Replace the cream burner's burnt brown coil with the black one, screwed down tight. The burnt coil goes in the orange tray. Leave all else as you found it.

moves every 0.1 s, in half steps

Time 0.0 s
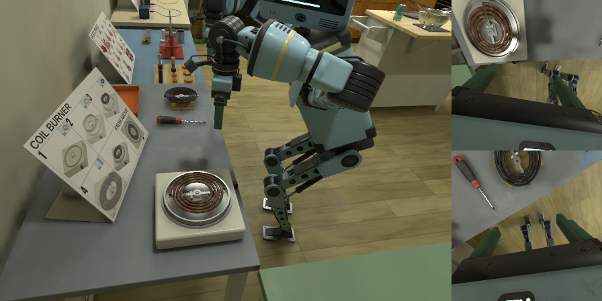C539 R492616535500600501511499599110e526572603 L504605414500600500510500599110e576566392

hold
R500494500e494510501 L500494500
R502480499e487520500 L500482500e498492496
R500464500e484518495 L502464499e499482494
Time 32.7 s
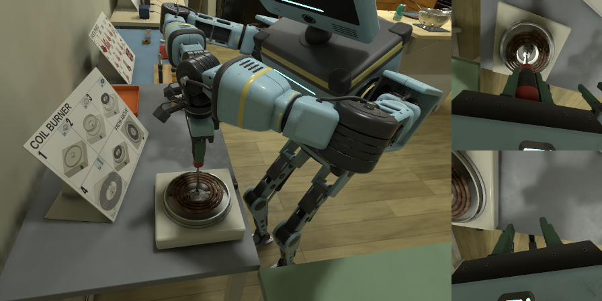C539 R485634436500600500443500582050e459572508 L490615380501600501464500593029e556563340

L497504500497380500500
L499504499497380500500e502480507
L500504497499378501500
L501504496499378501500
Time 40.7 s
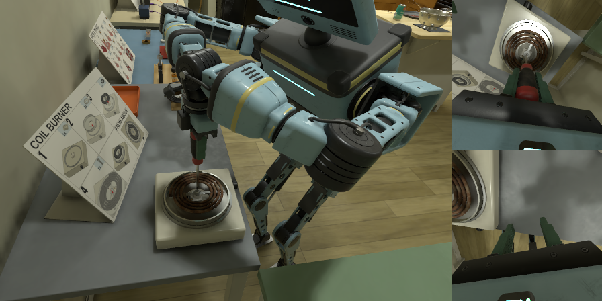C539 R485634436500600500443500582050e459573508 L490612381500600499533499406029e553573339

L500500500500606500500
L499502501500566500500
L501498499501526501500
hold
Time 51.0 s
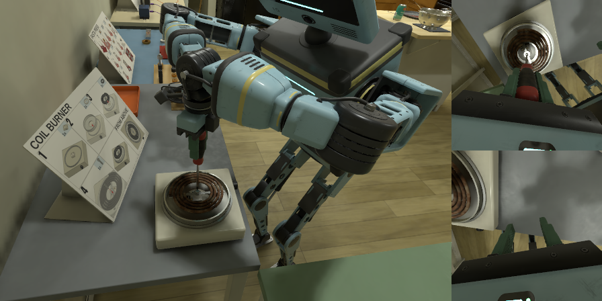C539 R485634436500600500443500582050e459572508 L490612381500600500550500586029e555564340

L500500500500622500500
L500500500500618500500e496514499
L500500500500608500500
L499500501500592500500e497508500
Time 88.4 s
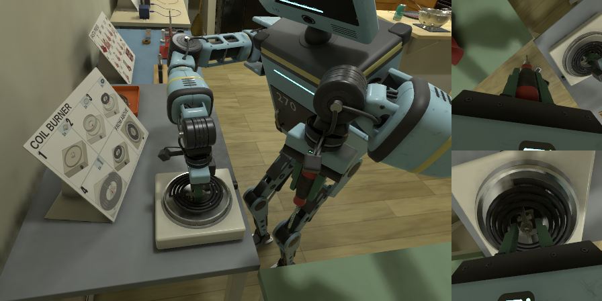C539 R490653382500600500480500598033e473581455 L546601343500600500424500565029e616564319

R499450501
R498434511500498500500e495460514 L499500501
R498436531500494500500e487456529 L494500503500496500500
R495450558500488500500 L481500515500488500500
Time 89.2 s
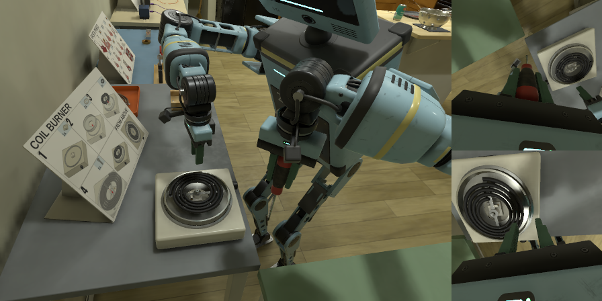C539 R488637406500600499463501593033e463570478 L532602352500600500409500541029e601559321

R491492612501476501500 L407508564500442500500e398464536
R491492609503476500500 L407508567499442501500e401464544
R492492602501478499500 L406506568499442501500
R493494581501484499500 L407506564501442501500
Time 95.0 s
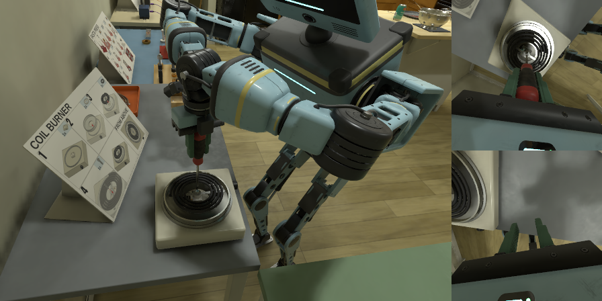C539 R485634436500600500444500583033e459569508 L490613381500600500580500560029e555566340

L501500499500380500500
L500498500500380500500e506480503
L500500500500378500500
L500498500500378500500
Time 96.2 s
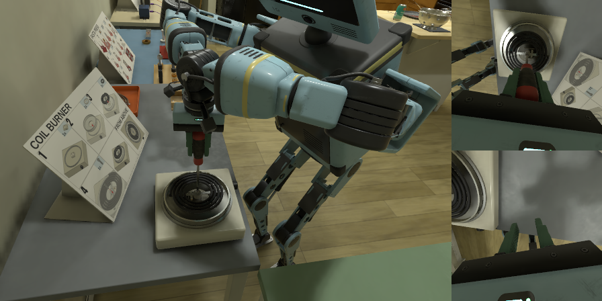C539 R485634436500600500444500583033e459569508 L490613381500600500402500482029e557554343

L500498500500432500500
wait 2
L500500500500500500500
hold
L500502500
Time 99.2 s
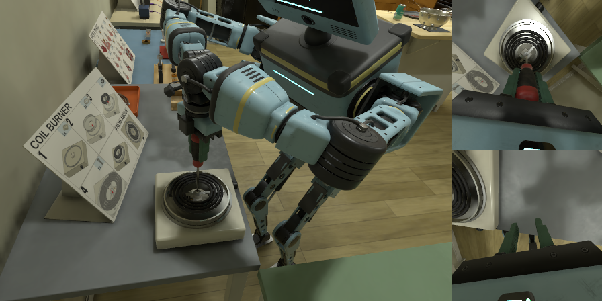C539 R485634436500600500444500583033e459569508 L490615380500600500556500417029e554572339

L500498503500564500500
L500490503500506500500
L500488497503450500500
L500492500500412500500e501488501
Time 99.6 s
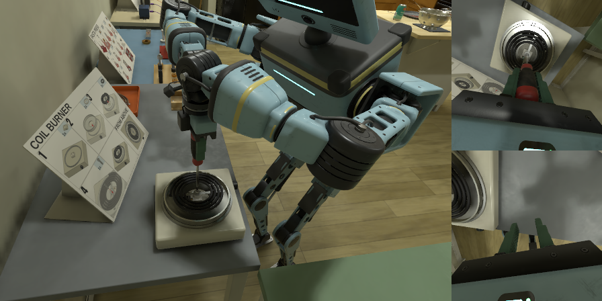C539 R485634436500600500444500583033e459569508 L490613381500600500546500411029e554571339

L501498499500392500500e501484501
L500500500500384500500
L500500500500380500500e503488500
L499498501499378499500
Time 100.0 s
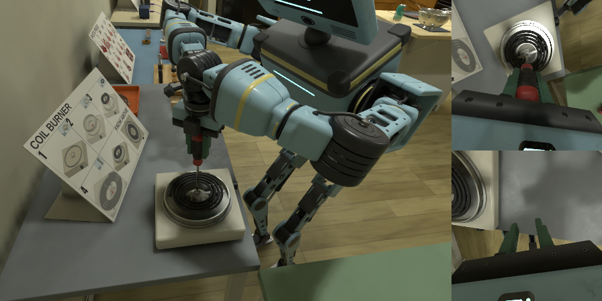C539 R485634436500600500444500583033e459569508 L490613381500600500597500475029e555569339

L500498500500378500500e502482504
L500502500500380500500
L500500500500380500500e503484503
L500500497501380499500
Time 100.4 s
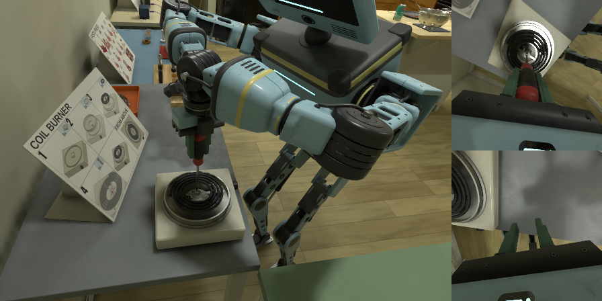C539 R485634436500600500444500583033e459569508 L490613381500600500580500560029e555566340

L500498500500380500500e506480503
L503500500500378500500
L501498501500378500500e503478506
L499500499501380499500
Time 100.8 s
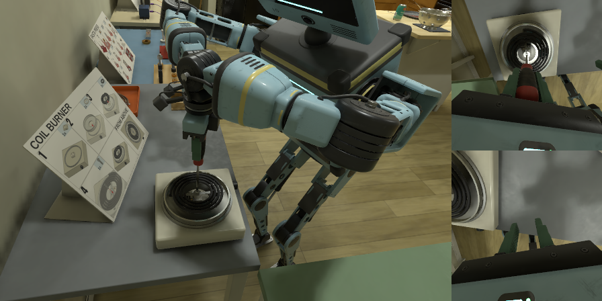C539 R485634436500600500444500583033e459569508 L491613381500600500503500600029e556562341

L500500500500380500500
L501500501500378500500e502480507
L500498500500378500500
L500498500500380500500e503476508
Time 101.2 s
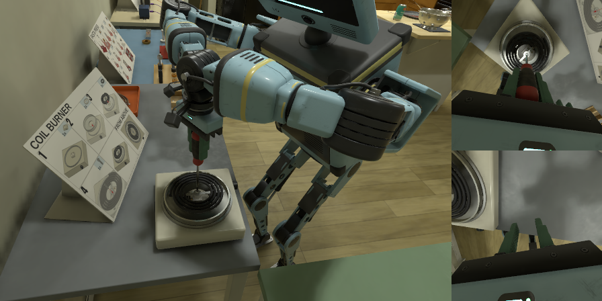C539 R485634436500600500444500583033e459569508 L490613381500600500424500565029e557558342

L500500500500380500500
L500500500500380500500e505474510
L501500499500382500500
L500498500500392500500
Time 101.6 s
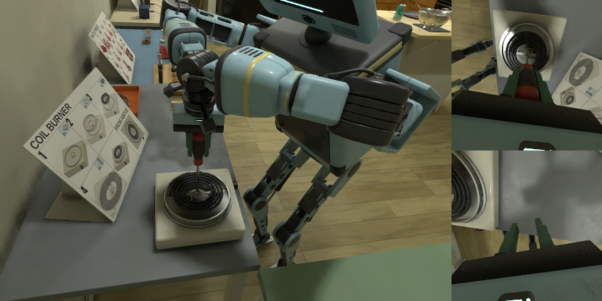C539 R485634436500600500444500583033e459569508 L491613381500600500402500482029e558553344

L500500500500432500500
hold
L500498500500496500500
hold
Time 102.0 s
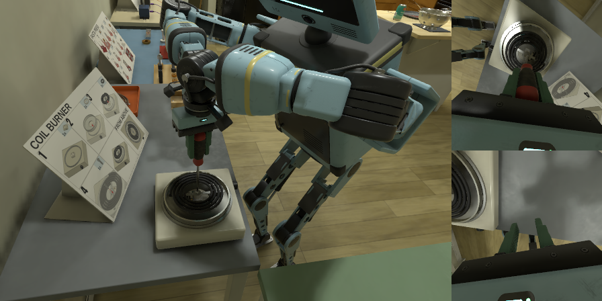C539 R485634436500600500444500583033e459569508 L491613381500600500412500453029e558551344

hold
L500510500
L499518499500508500500
L500514500500550500500e494508500
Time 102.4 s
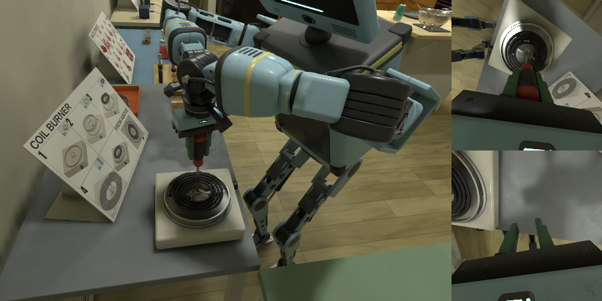C539 R485634436500600500444500583033e459569508 L490614381500600500411500455029e557552344

L500508500500594500500
L500508500500616500500
L500508500500622500500e494530489
L500508500500622500500e497522492
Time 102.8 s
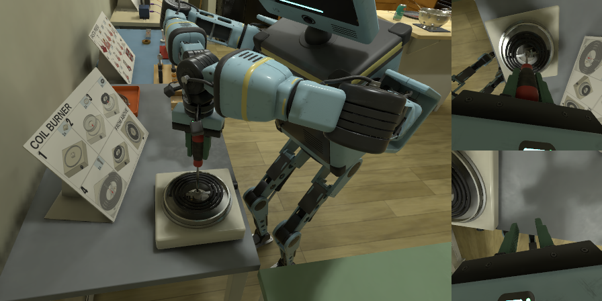C539 R485634436500600500444500583033e459569508 L490615381500600500405500530029e557556342

L500508500500622500500e496522493
L500508500500622500500e497524492
L497508497501622499500e497526492
L497508497501624499500e496526493
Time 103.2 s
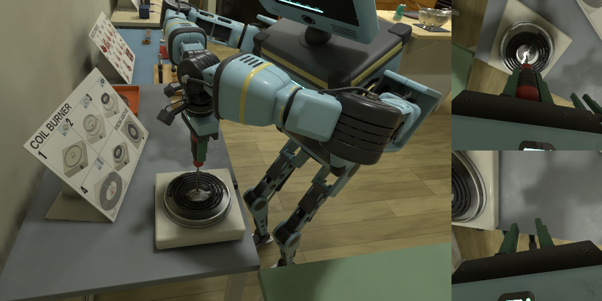C539 R485634436500600500444500583033e459569508 L490615381500600500464500593029e556561341

L500508497501624501500e500520492
L499508499501622501500e498522493
L499508499501622501500e496520496
L500508503499622501500e498516496
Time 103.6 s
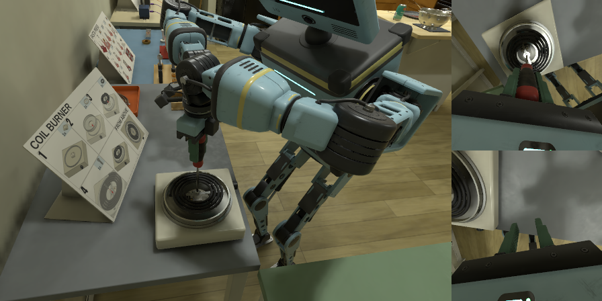C539 R485634436500600500444500583033e459569508 L490615380500600500551500586029e555564340

L501508501500622503500e500516494
L499508499501622501500e497522494
L497508500501622499500e496522496
L499508501500622500500e500518497
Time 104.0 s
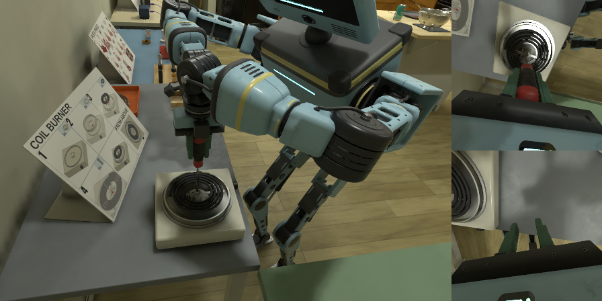C539 R485634436500600500444500583033e459569508 L490615380500600500599500514029e555567340

L500508500501622501500e497516497
L500508500501622501500e497518497
L500508500501622501500e497518497
L499508501500624500500e500516497
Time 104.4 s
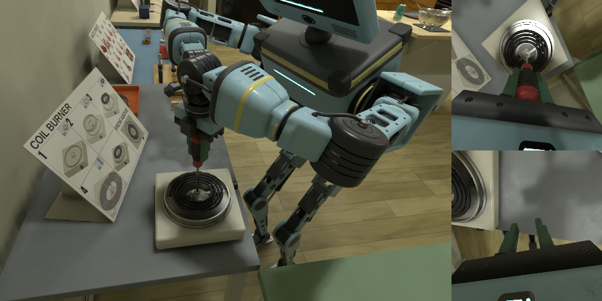C539 R485634436500600500444500583033e459569508 L490615381500600500573500432029e554570339

L499506501500614500500e499512499
L497498500501564499500
L500490497503506500500
L501488499501450501500
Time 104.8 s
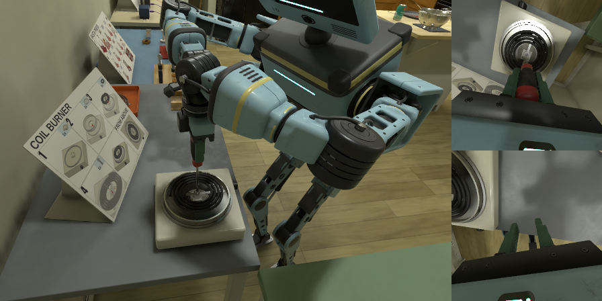C539 R485634436500600500444500583033e459569508 L490614380500600500534500406029e554571339

L500494500500412500500
L499498501499390499500e499486504
L499500501499382499500
L501500501500380500500e503486500
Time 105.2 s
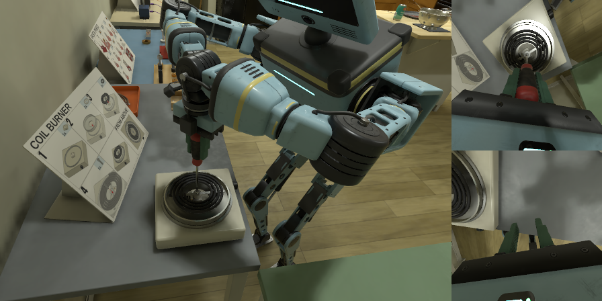C539 R485634436500600500444500583033e459569508 L490613381500600500589500454029e554569340

L501498499500380500500
L501498499500380500500e503482503
L501502501500380500500
L501500501500380500500e503484503
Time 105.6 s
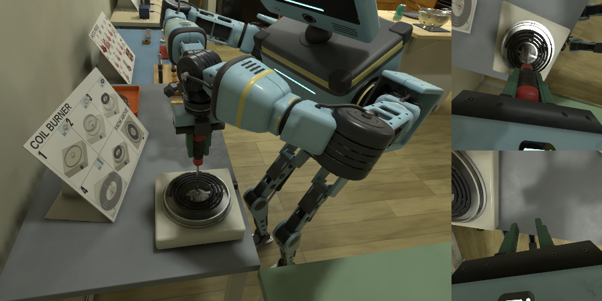C539 R485634436500600500444500583033e459568508 L490613381499600500591501540029e555566340

L500502497501378499500
L500498497501378499500e504478504
L501498501500380500500
L499498501499380499500
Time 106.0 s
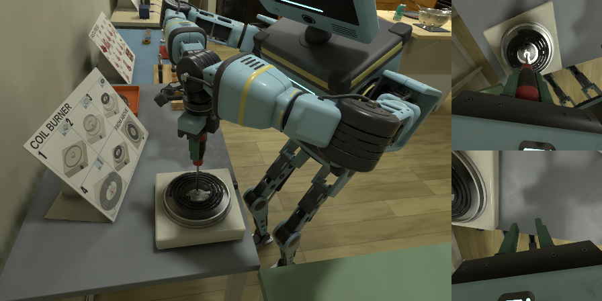C539 R485634436500600500444500583033e459568508 L491613380500600500525500597029e556562340

L501500501500380500500e502480507
L499500499500378500500
L500500500500378500500
L499500501500380500500e503478508
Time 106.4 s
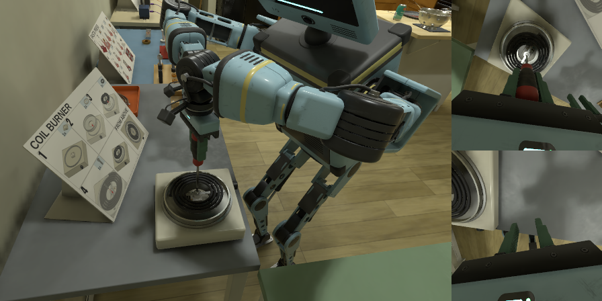C539 R485634436500600500444500583033e459569508 L490613380500600500440500580029e556558342

L501500501500380500500
L500498500500380500500
L501498499500380500500e505474510
L499500499500382500500
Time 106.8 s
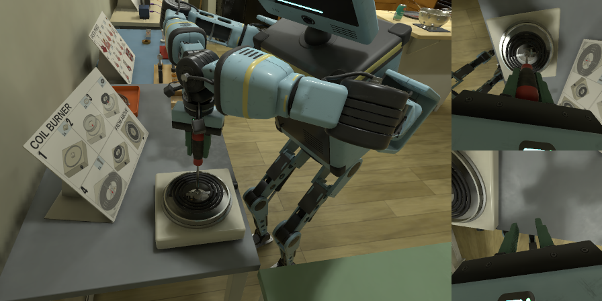C539 R485634436500600500444500583033e459569508 L490613381500600500400500504029e557553343

L500500500500392500500
L500502500500432500500
L499498499500474500500
hold
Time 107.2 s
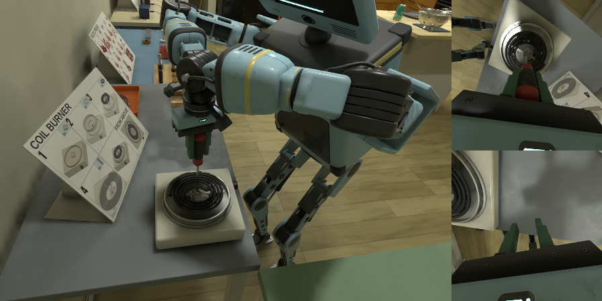C539 R485634436500600500444500583033e459569508 L490613381500600500412500453029e558551345

hold
L501510501e500496503
L501516501500508500500
L501512501500550500500
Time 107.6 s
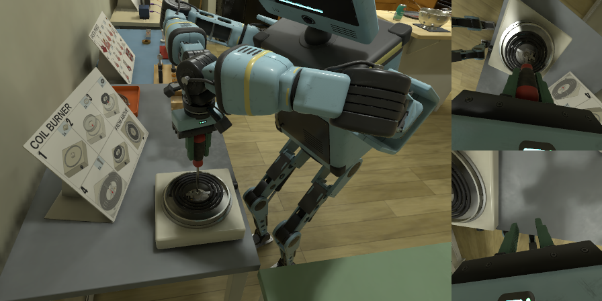C539 R485634436500600500444500583033e459569508 L490615381500600500411500455029e558551345

L500508500500594500500
L500508500500618500500e497524489
L500508500500622500500e495524490
L500508500500622500500e497526489
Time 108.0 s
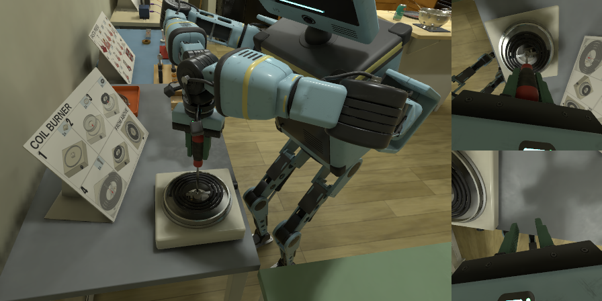C539 R485634436500600500444500583033e459569508 L490615381500600499405500530029e557555343

L499508499501622499500e495528490
L499508499501622499500e500526489
L503508497501622501500e498522490
L501508499501622501500e498524490
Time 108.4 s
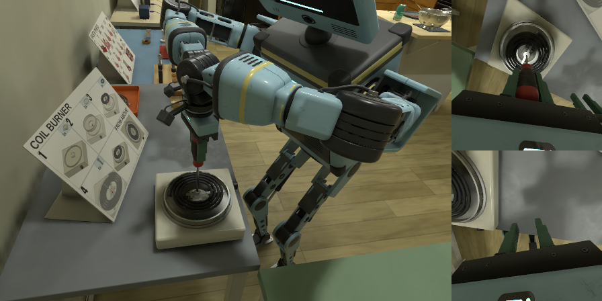C539 R485634436500600500444500583033e459569508 L491615381500600500464500593029e556559341

L500508500500624500500e496526493
L500508500500624500500e494526495
L500508500500622500500e496520496
L500508500500622500500e497522494
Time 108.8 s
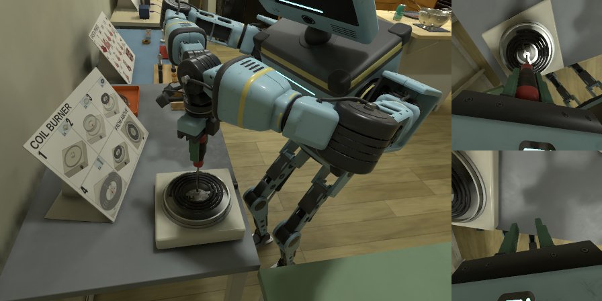C539 R485634436500600500444500583033e459569508 L491615381500600499551501586029e556564340

L500508500500622500500e494520497
L497508500501622499500e498518496
L497508500501622499500e500520494
L500508500501624501500e497518494
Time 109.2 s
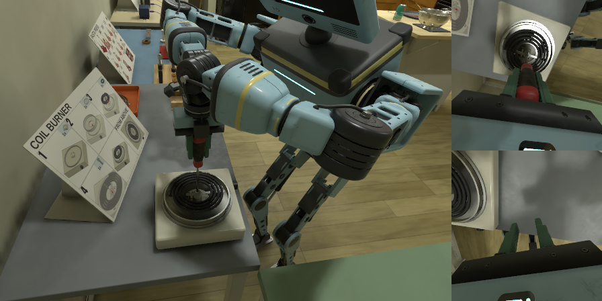C539 R485634436500600500444500583033e459569508 L490615381500600499599500514029e555567340

L500508500501624501500e500516494
L500508500501622501500e497520497
L499508499503622500500e497518497
L499508499503622500500e497520497
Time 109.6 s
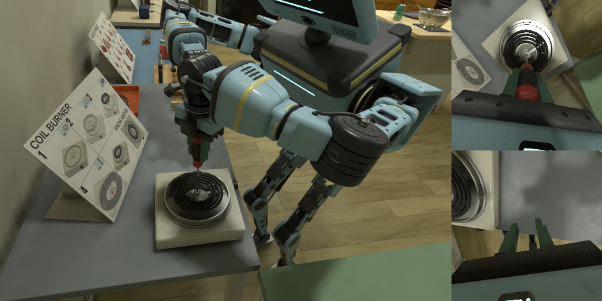C539 R485634436500600500444500583033e459569508 L490615381500600500573500431029e554570339

L500506500501612501500e496516499
L500498500501564501500
L499490501500508500500
L499488501500452500500
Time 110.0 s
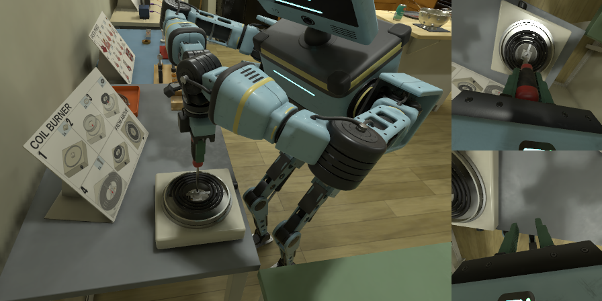C539 R485634436500600500444500583033e459569508 L490614381500600500534500406029e554571339

L500494500500412500500e501488501
L501500499500390500500
L501500499500382500500e503486500
L500500500500380500500
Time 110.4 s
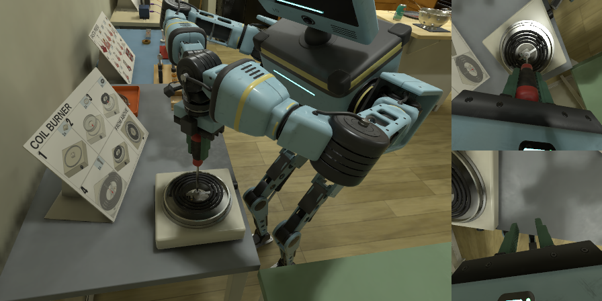C539 R485634436500600500444500583033e459569508 L490614381500600500589500454029e555569339

L500498500500380500500e503482503
L501500499501380499500
L501498501500378500500e504478504
L501504499501378499500
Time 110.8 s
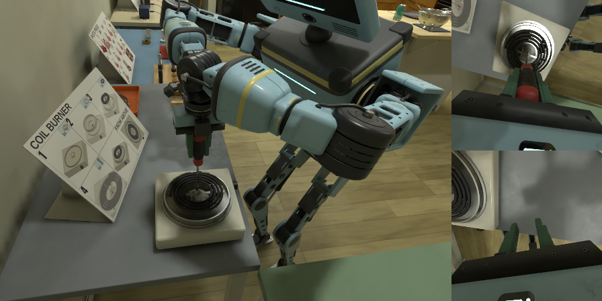C539 R485634436500600500444500583033e459569508 L491614381500600500591500541029e555565340

L500498500500380500500
L499496499500380500500e504478504
L500502503499380499500
L501500501500378500500
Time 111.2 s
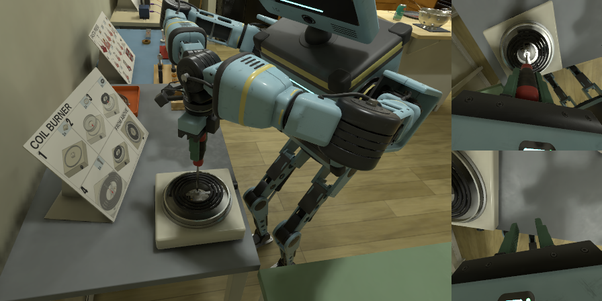C539 R485634436500600500444500583033e459568508 L490613381500600500526500597029e556561341

L500502500500378500500e503482506
L497498497501380499500
L499498499501380499500e504478507
L501500501500378500500
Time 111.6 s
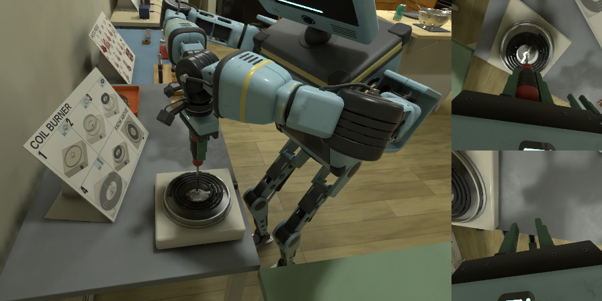C539 R485634436500600500444500583033e459569508 L490614380500600500440500580029e557557342

L503498503499378501500
L503500500500380500500e505474510
L499500499500380500500
L500500500500382500500
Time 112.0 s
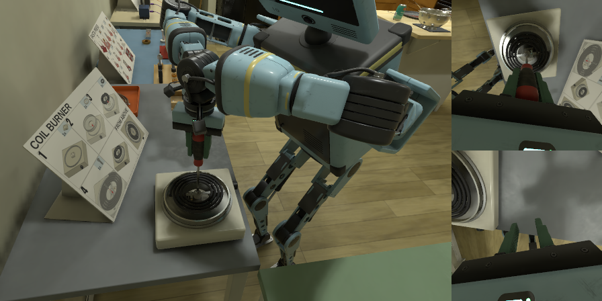C539 R485634436500600500444500583033e459569508 L490614381500600500400500503029e558552344

L500500500500392500500e502478513
L500498500500432500500
hold
hold
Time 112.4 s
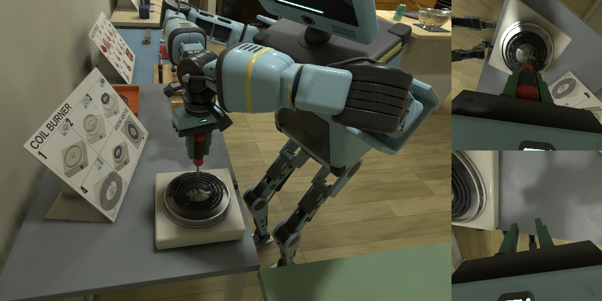C539 R485634436500600500444500583033e459569508 L491613381500600500412500453029e558549345

L500500500500500500500
hold
L500502500
L499508499
L499516499500508500500
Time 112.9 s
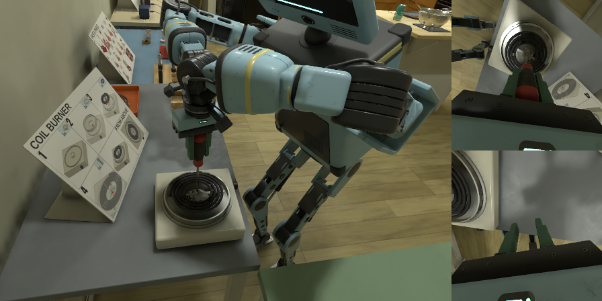C539 R485634436500600500444500583033e459569508 L490615381500600500411500454029e558550345

L500512500500550500500
L500510500500594500500e495522490
L500508500500616500500e495522490
L500508500500622500500e495528487
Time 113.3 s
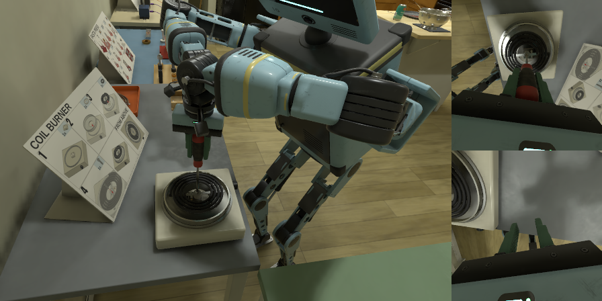C539 R485634436500600500444500583033e459569508 L490615381500600500402500519029e557553344

L500508500500622500500e495530487
L497508497501622499500e495528490
L497508497501622499500e497524492
L500508497501622501500e500524489
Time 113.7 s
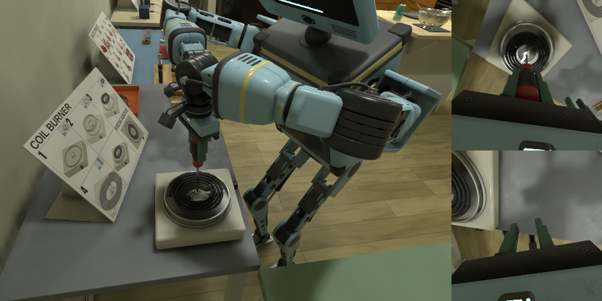C539 R485634436500600500444500583033e459569508 L490615381501600500454500589029e556558342

L500508497501622501500e498524490
L499508501500622500500e498522493
L500508503499622501500e497520494
L503508500500622503500e500520492
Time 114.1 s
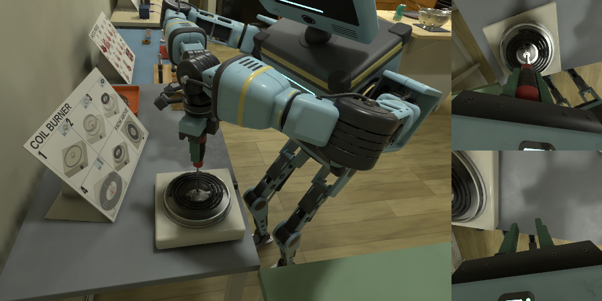C539 R485634436500600500444500583033e459569508 L491615381500600499541501591029e556562341

L501508499501622501500e498520493
L496508499501622499500e496524496
L497508500500624500500e494522497
L499508499501624501500e500518494
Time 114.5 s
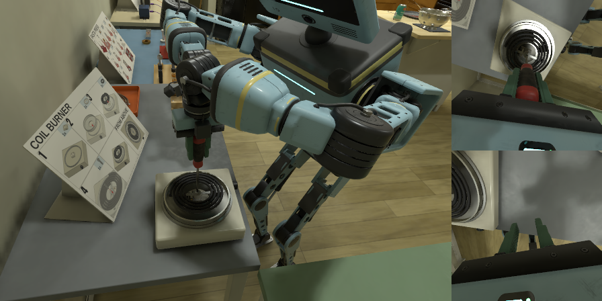C539 R485634436500600500444500583033e459569508 L490615381500600500597500525029e555566340

L500508500501622501500e501518493
L500508500501622501500e500518494
L500508500501622501500e496520499
L499508501500622500500e496518499
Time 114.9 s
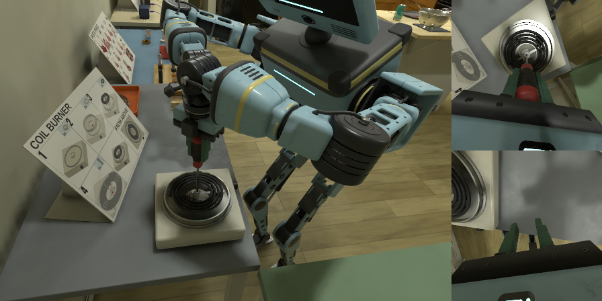C539 R485634436500600500444500583033e459569508 L490615380500600500580500440029e555569339

L499508501500622500500e500516497
L500506500501612501500e501512496
L499498499503564500500
L497492500501506499500
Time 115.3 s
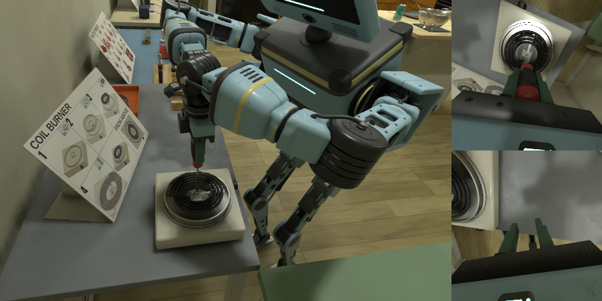C539 R485634436500600500444500583033e459568508 L490615380500600500532500405029e554571339

L500490500500452500500
L500494500500412500500
L501498499500390500500e503486500
L501500499500382500500
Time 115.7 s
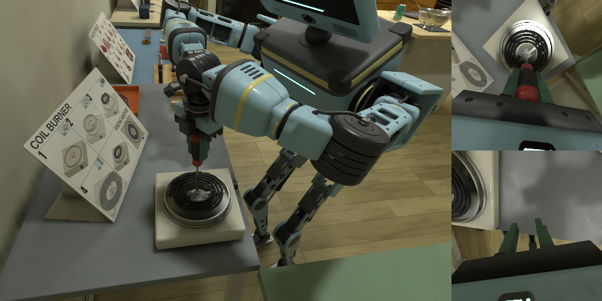C539 R485634436500600500444500583033e459568508 L490614380500600500583500444029e554569339

L501498501500380500500e503486503
L499498501499380499500
L499500501499380499500e500484506
L501500501500380500500
